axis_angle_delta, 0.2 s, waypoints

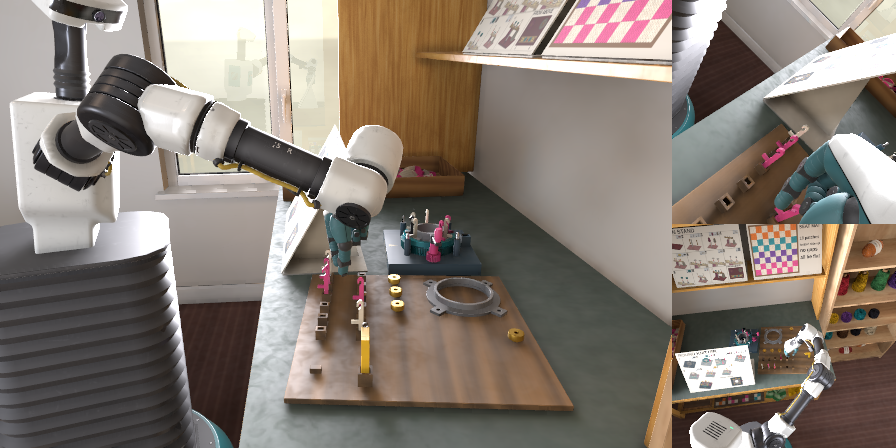R 451 -455 142, -1 1 -100, 7 100 1, 8, tips 15 30 124, 16 63 125, 6 44 75, -10 40 66, -21 39 60. Base. Camera 210 -1144 477, 30 89 -34, 94 -33 -2

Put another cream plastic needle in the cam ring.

position: 2.0 -2.0 -1.3; rotation: -0.04 -0.02 -1.00 15.5; gripper: 0.8; thumb: 0.0 0.0 0.0; index: 0.0 0.1 0.0; middle: 0.0 0.0 -0.1; ring: 0.0 0.0 0.0; little: 0.0 0.0 0.0
base: 0.0 0.0 0.0
